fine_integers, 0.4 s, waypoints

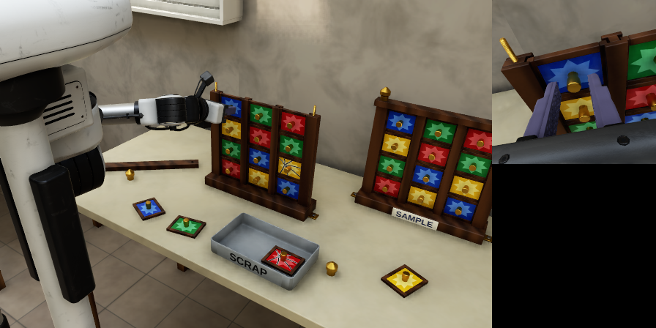R 787 72 265, 96 0 -29, 0 -100 0, 31. Base. Camera -96 -553 697, 74 46 -49, 54 -84 2
78691,7213,26525,-25211,-32,-18712,3127,0,0,0

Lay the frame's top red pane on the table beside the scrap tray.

75982,2477,27759,-25229,-40,-18705,3127,-3,2,0
